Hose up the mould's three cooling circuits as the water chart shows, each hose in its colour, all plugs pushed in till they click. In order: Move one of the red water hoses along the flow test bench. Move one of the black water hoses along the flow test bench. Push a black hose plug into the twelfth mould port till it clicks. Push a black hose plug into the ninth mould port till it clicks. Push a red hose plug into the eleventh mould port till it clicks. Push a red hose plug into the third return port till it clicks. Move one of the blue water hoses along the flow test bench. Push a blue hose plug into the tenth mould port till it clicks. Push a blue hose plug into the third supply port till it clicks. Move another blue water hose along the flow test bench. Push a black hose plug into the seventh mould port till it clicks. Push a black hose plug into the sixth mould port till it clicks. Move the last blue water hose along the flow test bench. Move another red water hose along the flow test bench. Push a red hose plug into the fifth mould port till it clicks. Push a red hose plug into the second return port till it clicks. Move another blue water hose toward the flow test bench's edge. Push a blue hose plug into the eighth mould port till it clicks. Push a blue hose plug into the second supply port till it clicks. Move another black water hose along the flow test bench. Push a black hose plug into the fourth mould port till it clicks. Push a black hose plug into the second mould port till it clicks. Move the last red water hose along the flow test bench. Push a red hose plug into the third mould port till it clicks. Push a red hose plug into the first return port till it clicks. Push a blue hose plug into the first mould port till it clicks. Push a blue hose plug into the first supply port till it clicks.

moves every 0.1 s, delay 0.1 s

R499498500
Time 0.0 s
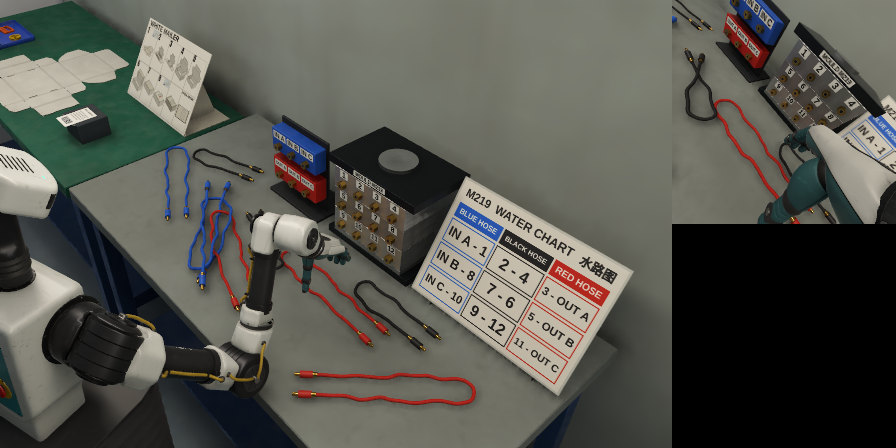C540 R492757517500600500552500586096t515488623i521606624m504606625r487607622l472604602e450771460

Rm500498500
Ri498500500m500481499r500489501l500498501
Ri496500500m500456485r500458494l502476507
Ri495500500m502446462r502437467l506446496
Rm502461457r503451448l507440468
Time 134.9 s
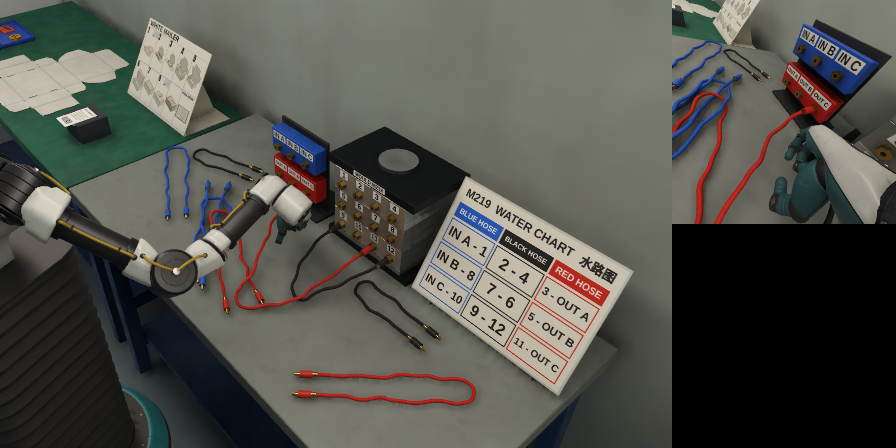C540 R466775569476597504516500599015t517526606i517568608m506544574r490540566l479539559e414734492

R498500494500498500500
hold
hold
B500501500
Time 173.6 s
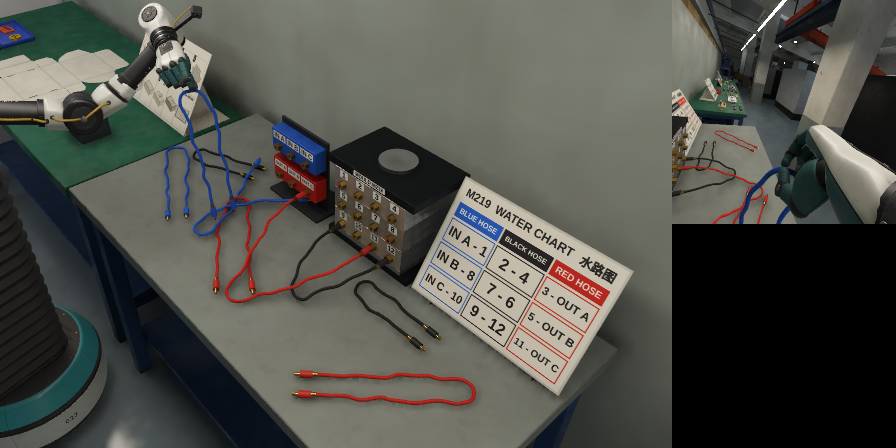C540 R417686600546582465505458409000t517540607i518556609m507545563r489543556l478542551e337709615

hold
hold
hold
hold
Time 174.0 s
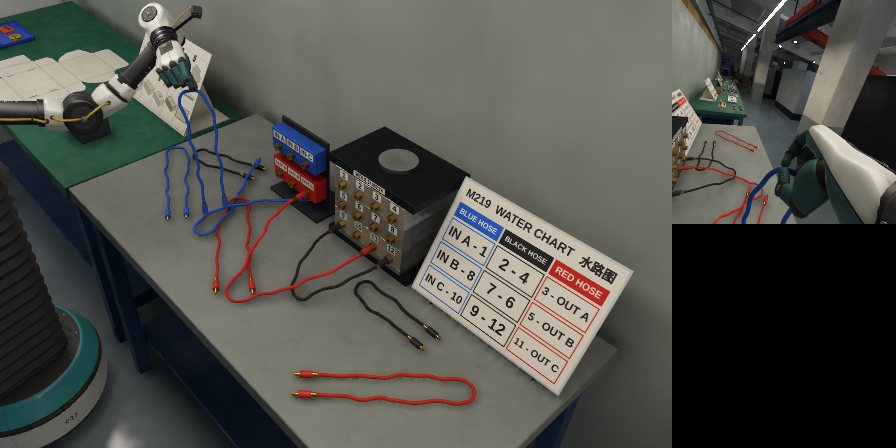C540 R417686600546582465505458409000t517540607i518556609m507545563r489543556l478542551e337709615

hold
hold
hold
hold
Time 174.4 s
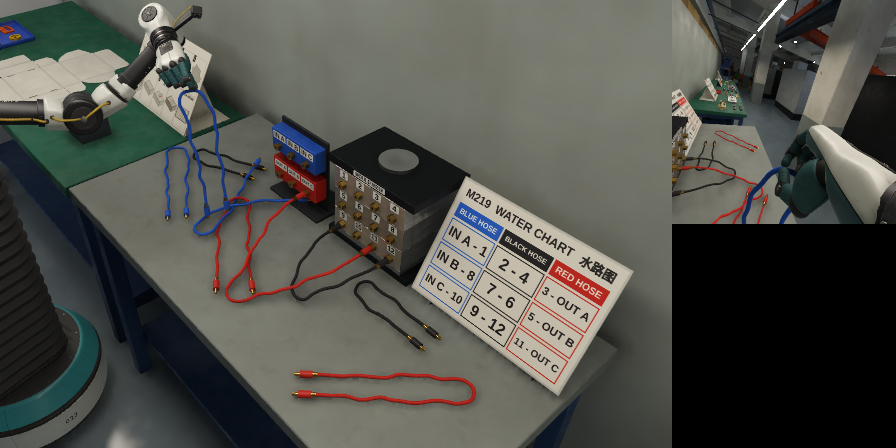C540 R417686600546582465505458409000t517540607i518556609m507545563r489543556l478542551e337709615

hold
hold
hold
hold
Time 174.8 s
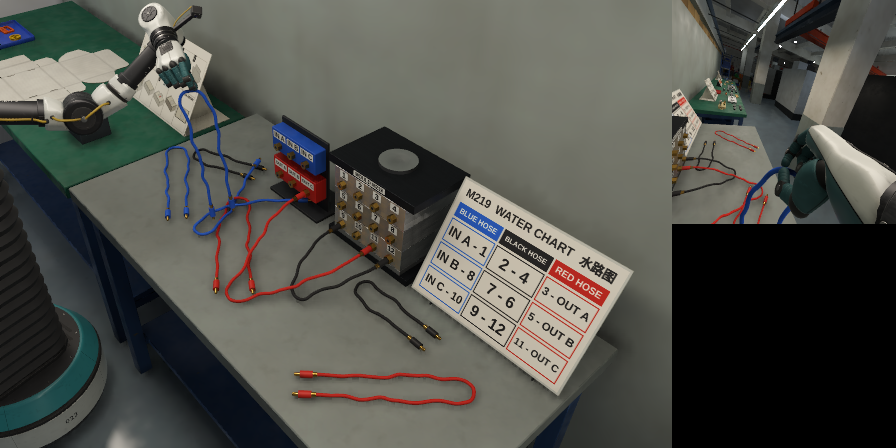C540 R417686600546582465505458409000t517540607i518556609m507545563r489543556l478542551e337709615

hold
hold
hold
hold
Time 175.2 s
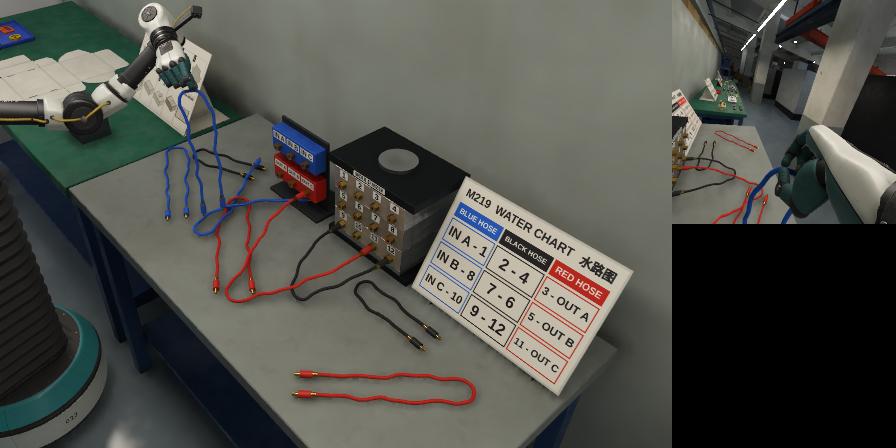C540 R417686600546582465505458409000t517540607i518556609m507545563r489543556l478542551e337709615

hold
hold
hold
hold
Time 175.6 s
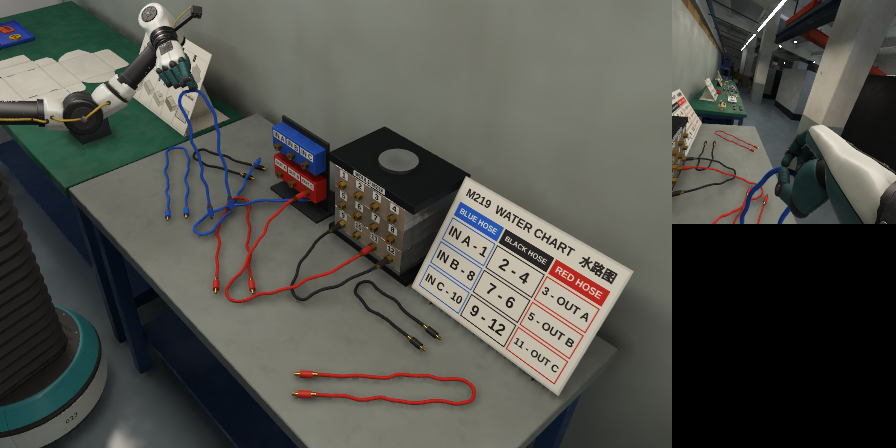C540 R417686600546582465505458409000t517540607i518556609m507545563r489543556l478542551e337709615

hold
R491498512500492500500
R484498525499484501500
R480498532499479501500
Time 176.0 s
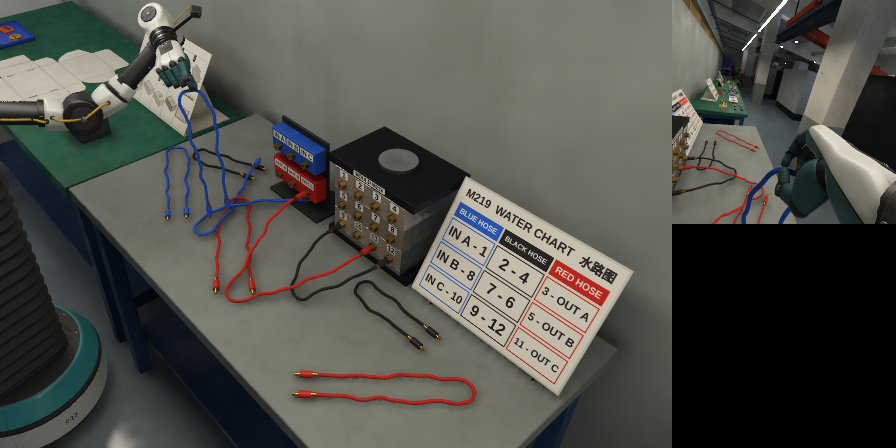C540 R415686603548582468512458410000t517540607i518556609m507545563r489543556l478542551e336713616

R481497531499478501500
R483498529498477501500
R484498527498477501500
R484498526499477501500
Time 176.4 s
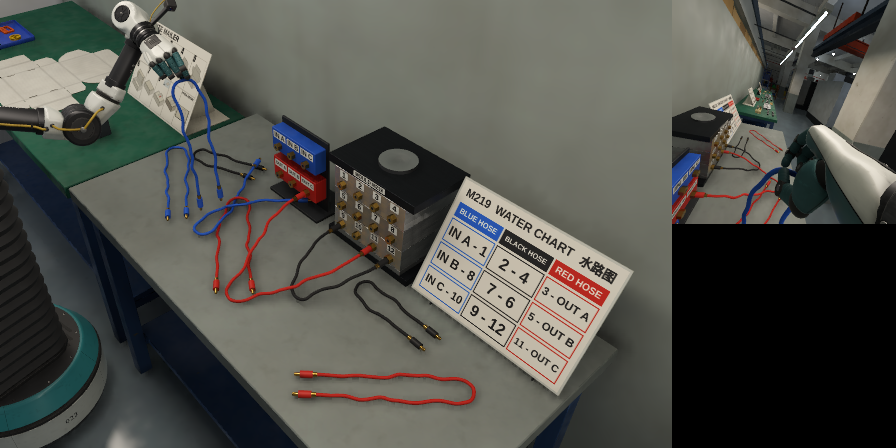C540 R408686617555582483541456420000t517540607i518556609m507545563r489543556l478542551e331721617

R484498526499477500500
R484497526499477500500
R485497526499477500500
R485498526498477500500
